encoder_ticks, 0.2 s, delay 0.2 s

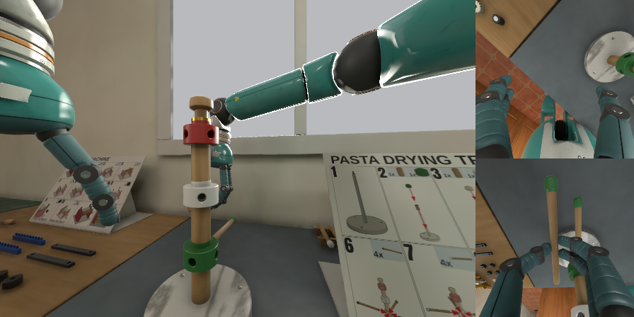R joints 104 53 -95 70 -62 76 -4, 562 -187 147, -2 17 -99, -79 -61 -8, 8, tips 0 -13 145, 12 12 146, -12 12 146. L joints 101 47 -71 102 -78 93 -13, 418 64 192, 0 0 -100, 0 -100 0, 126, tips 0 75 145, 12 -74 147, -12 -74 147. Torso joints 485. Base. Head -31 0. Camera 186 -46 254, 86 -51 0, -51 -86 0
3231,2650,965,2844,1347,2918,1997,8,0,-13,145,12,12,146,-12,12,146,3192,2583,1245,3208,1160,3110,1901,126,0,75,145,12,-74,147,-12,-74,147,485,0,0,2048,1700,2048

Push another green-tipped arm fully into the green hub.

3169,2487,1070,2658,1379,3010,1494,0,0,-5,142,12,6,144,-12,7,144,3191,2583,1245,3208,1160,3109,1901,126,0,75,145,12,-74,147,-12,-74,147,485,0,0,2048,1700,2048
